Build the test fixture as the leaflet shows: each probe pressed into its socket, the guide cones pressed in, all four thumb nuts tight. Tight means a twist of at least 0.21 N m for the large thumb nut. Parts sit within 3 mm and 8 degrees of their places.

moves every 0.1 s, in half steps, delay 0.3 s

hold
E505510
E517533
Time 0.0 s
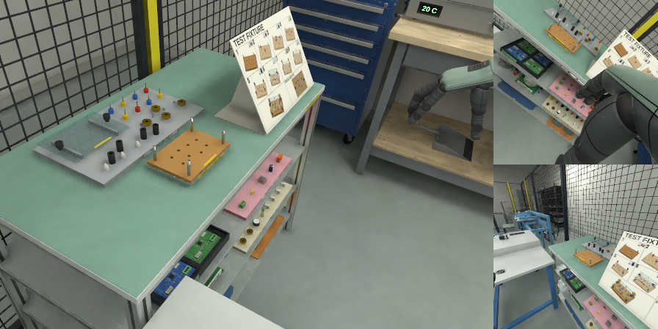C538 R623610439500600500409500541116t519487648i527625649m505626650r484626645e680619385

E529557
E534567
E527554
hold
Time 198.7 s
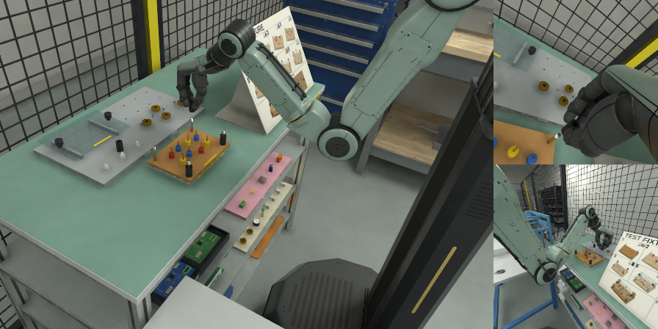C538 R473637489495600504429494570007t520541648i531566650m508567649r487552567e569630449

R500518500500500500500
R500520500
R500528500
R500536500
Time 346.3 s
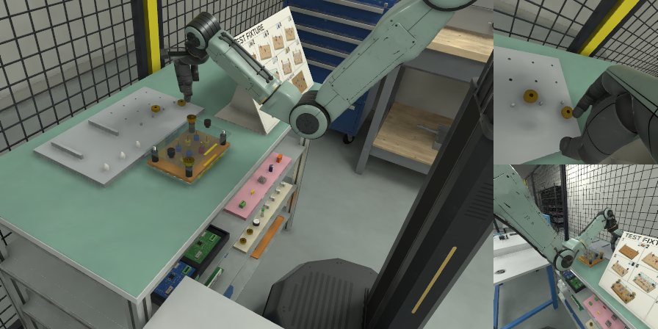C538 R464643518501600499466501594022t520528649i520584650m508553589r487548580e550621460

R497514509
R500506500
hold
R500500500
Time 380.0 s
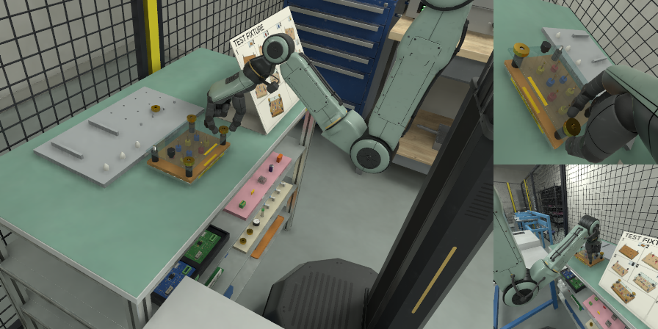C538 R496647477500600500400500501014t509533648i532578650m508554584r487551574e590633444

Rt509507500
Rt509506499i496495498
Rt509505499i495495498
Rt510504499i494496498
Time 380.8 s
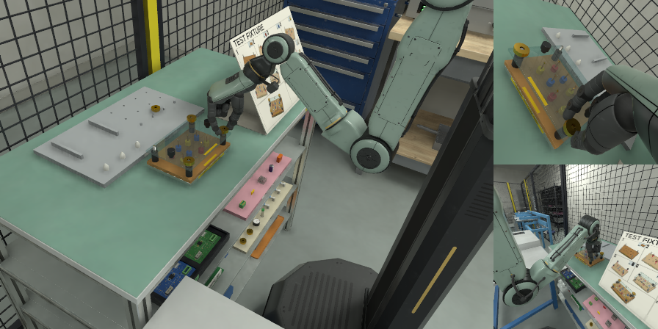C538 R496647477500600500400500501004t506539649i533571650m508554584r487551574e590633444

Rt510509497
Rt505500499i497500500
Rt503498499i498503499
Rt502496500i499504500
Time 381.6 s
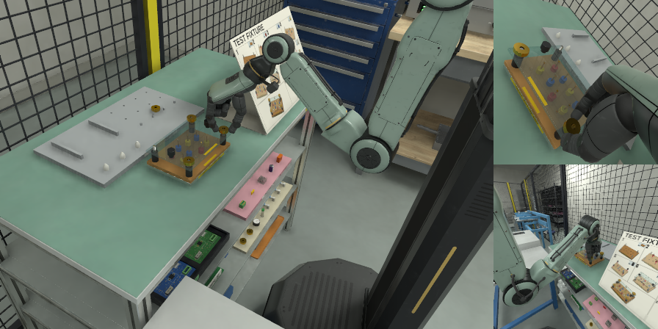C538 R496647477500600500400500501015t521533648i521578650m508554584r487551574e590633444

Rt490509500i509491500
Rt499509500i501491499
Rt505509499i495491498
Rt508509499i494491497
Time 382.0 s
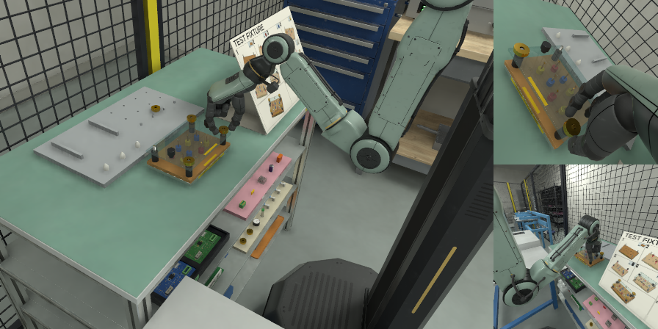C538 R496647477500600500400500501011t505536648i536576650m508554584r487551574e590633444

Rt508505500i496495499
Rt508504499i496496498
Rt510504499i496496498
Rt511504499i494497498
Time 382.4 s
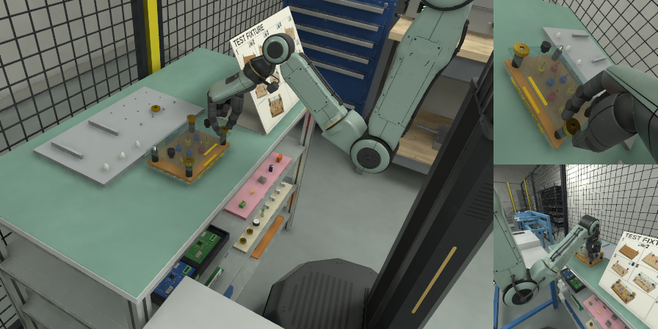C538 R496647477500600500400500501000t504543648i535568650m508554584r487551574e590633444

Rt512505499i493496498
Rt512506498i492496497
Rt512507497i493494497
Rt511508497i495493497
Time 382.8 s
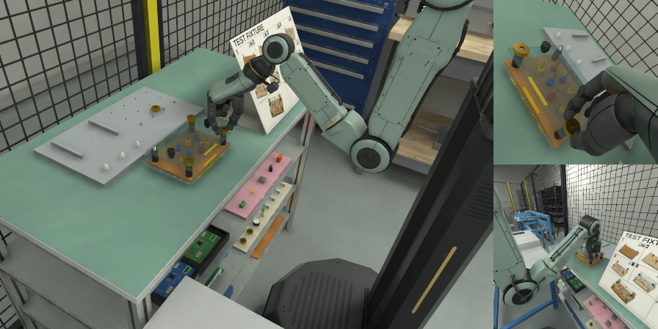C538 R496647477500600500400500501004t508539648i532571650m508554584r487551574e590633444

Ri498492498
Rt504499500i498502500
Rt502496500i499505500
Rt500496500
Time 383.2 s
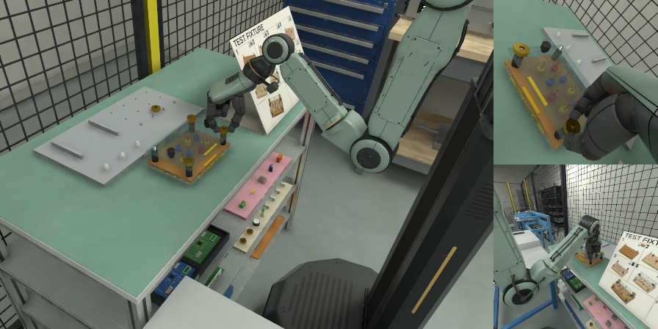C538 R496647477500600500400500501011t517535648i522575650m508554584r487551574e590633444

Rt494498500i506502500
Rt487502500i513497500
Rt483507500i516493500
Rt487509500i512491500
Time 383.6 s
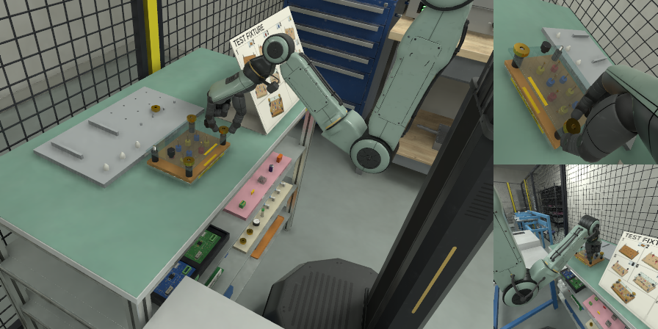C538 R496647477500600500400500501016t521532648i520579650m508554584r487551574e590633444

Rt495509499i504492499
Rt503510499i497491498
Rt507510499i494491498
Rt508506500
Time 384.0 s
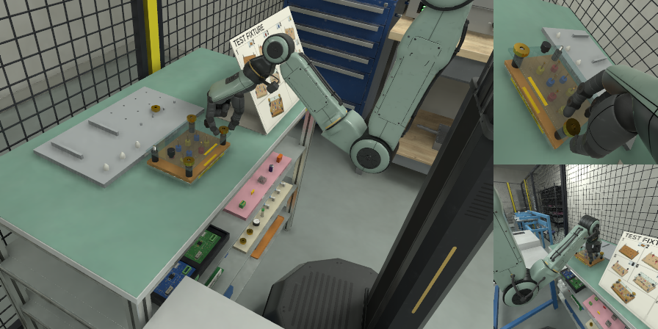C538 R496647477500600500400500501008t503537649i537574650m508554584r487551574e590633444

Rt508505500i496495499
R500502500t509505499i496496498
Rt510504499i494496498
Rt512504498i494496497
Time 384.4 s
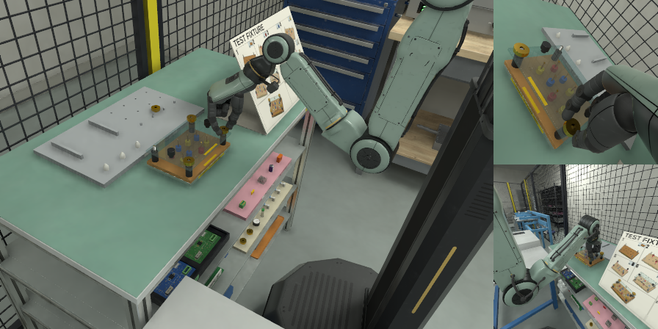C538 R496647477500600500400500501000t504542648i535568650m508554584r487551574e590633444

Rt513505498i493496497
Rt513506498i493494497
Rt512508498i493493498
Rt510509498
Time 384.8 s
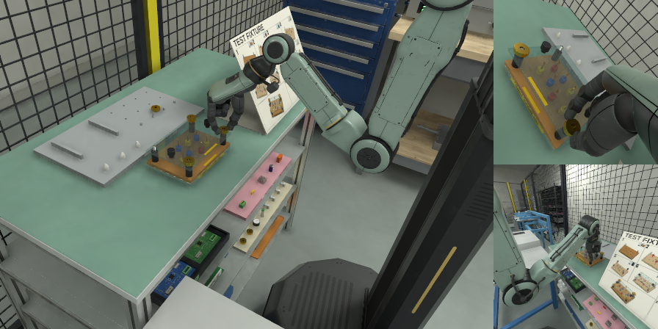C538 R496647477499600500400499500006t508539648i531572650m508554584r487551574e590633444

Rt505500500i497500500
R500500500t503497500i499503500
Rt502496500i500504500
Rt497497500i503503500
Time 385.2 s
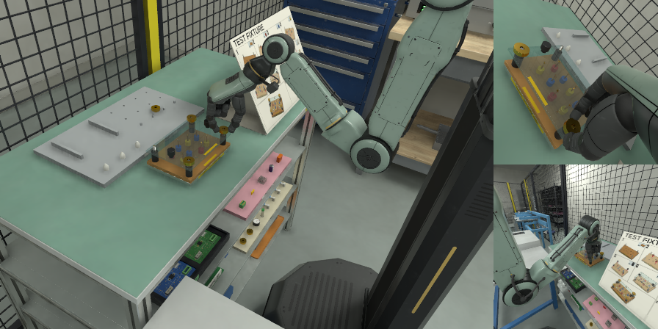C538 R496647477500600500400500501011t518535648i521576650m508554584r487551574e590633444

Rt489500500i510500500
Rt483505500i515494500
Rt484509499i515491499
Rt492509499i508491499
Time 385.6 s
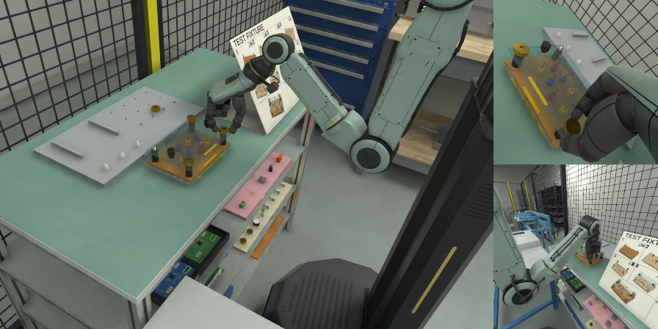C538 R496647477500600500400500501016t520532649i521580650m508554584r487551574e590633444

Rt501509500i500492499
Rt507509500i495491499
Rt508509499i494491498
Rt508506499i495494498
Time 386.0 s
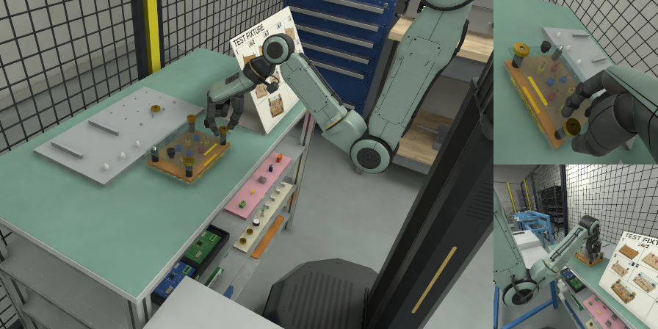C538 R496647477500600500400500501005t502539648i539572650m508554584r487551574e590633444

Rt508505500i495495498
Rt510504499i495496497
Rt511504499i493496498
Rt513505498i493496497
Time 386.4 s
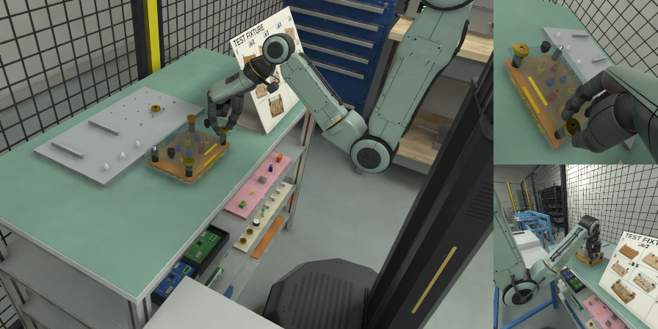C538 R496647477500600500400500501000t504542648i536568650m508554584r487551574e590633444

Rt513506498i492495497
Rt513508497i493493497
Rt511509498i495492498
hold
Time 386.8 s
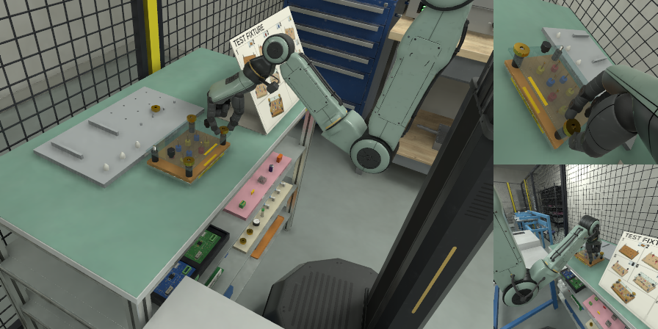C538 R496647477500600500400500500008t509537648i529573650m508554584r487551574e590633444

Rt503498500i499502500
Rt501496500i499504500
Rt499496499i500504499
Rt492499500i507501500
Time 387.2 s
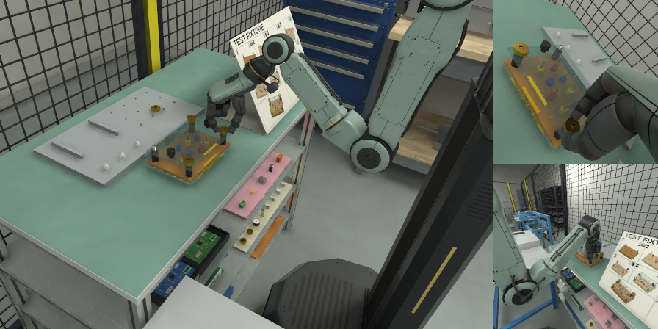C538 R496647477500600500400500501011t520535649i521576650m508554584r487551574e590633444

Rt485503500i514497500
Rt483508500i516492500
Rt489510500i511491500
Rt497509499i503492499
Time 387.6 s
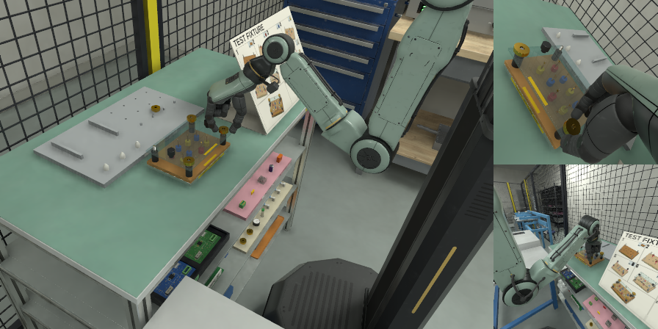C538 R496647477500600500400500501017t518531648i523580650m508554584r487551574e590633444

Rt504510499i496491498
Rt508509499i494491498
Rt508505500i495495499
Rt508505500
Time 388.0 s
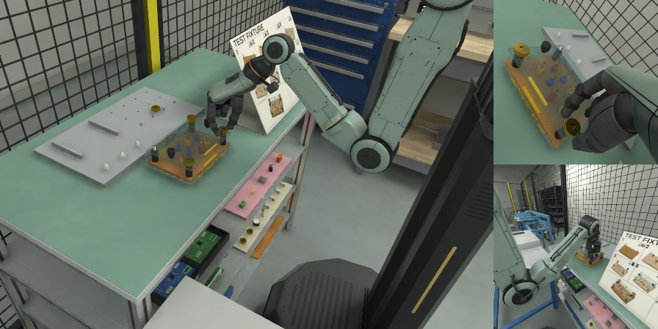C538 R496647477500600500400500501003t502541648i539570650m508554584r487551574e590633444

Rt509504499i495496498
Rt511504499i495496498
Rt512504498i494496497
Rt512505498i493496497
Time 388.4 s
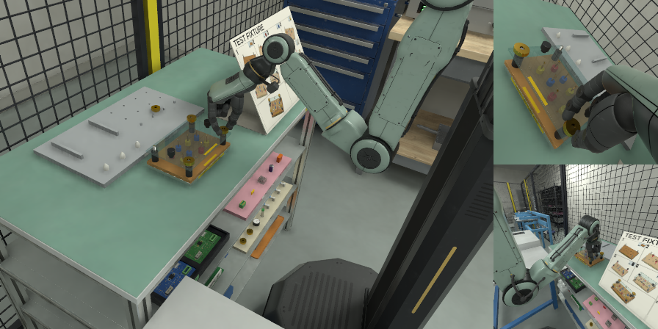C538 R496647477500600500400500501000t504542648i535568650m508554584r487551574e590633444

Rt512507498i493495498
Rt511508498i494493498
Rt510509498
Rt505499500i498501500
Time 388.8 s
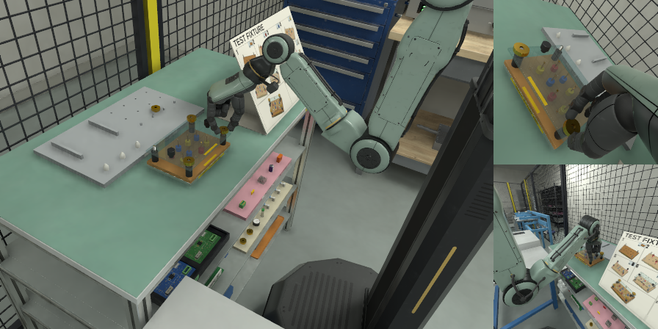C538 R496647477500600500400500501008t512537648i528573650m508554584r487551574e590633444

Rt503496500i499504500
Rt501496499i499504499
Rt495497499i504503499
Rt487501500i511499500
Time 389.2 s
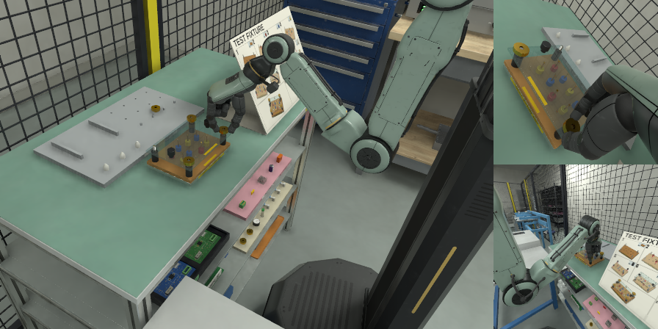C538 R496647477499600500400499501011t520535649i521576650m508554584r487551574e590633444

Rt483506500i516494500
Rt485509500i514491500
Rt494510500i506491500
Rt502510500i498491499
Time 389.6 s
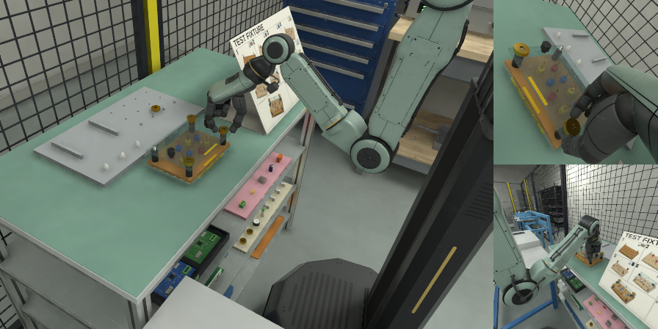C538 R496647477500600500400500501017t515531648i526580650m508554584r487551574e590633444

Rt507510499i494490498
Rt509506499i495494498
hold
Rt508504499i495495498
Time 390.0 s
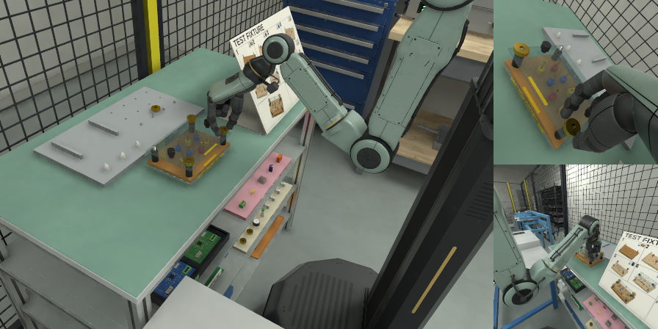C538 R496647477500600500400500501000t503542648i538569650m508554584r487551574e590633444

Rt510504499i494496498
R500500500t511504499i493496498
Rt513505498i493496497
Rt513506498i493495497
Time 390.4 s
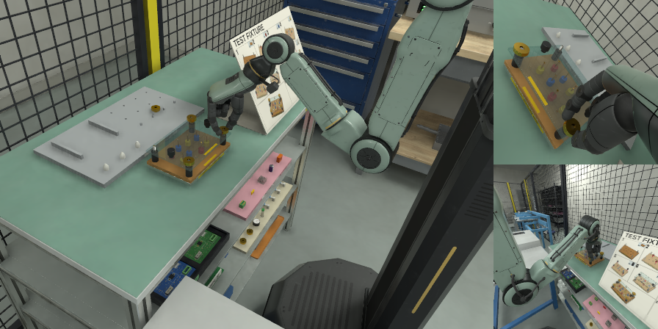C538 R496647477500600500400500501001t505541648i535569650m508554584r487551574e591633444

Rt512508498i493493498
Rt511509498
Rt506500500i497500500
Rt503498499i499502499
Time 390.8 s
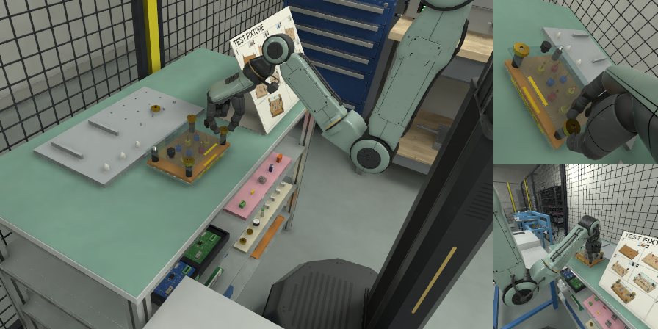C538 R496647477500600500400500500009t511536648i528574650m508554584r487551574e591633444

Rt501496499i499504499
Rt498497500i502503500
Rt490499500i508501500
Rt484504500i515496500
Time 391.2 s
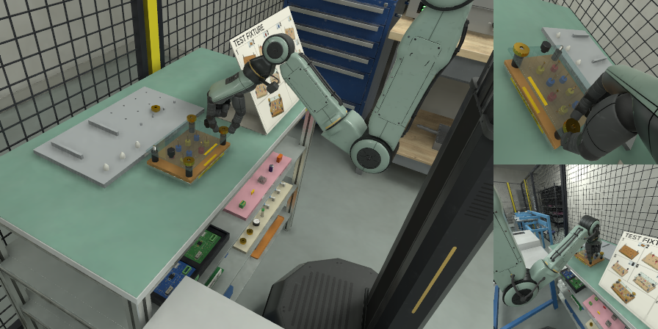C538 R496647477500600500400500501012t521534649i521577651m508554584r487551574e590633444

Rt483509500i515492500
Rt490510500i509491500
Rt499510500i501491499
Rt506510499i496491498
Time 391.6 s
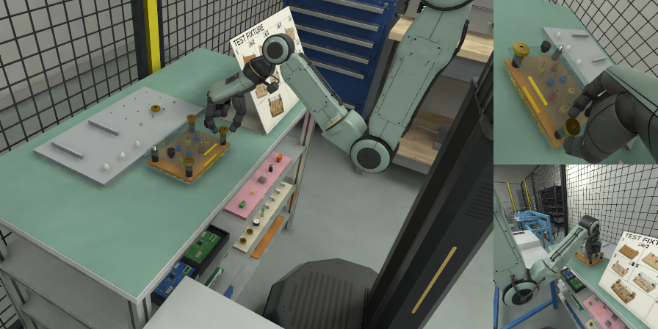C538 R496647477500600500400500501015t511532648i529579650m508554584r487551574e590633444

Rt508509499i495491498
Rt508505499i495494498
Rt508505500i495495498
Rt510504499i495495497
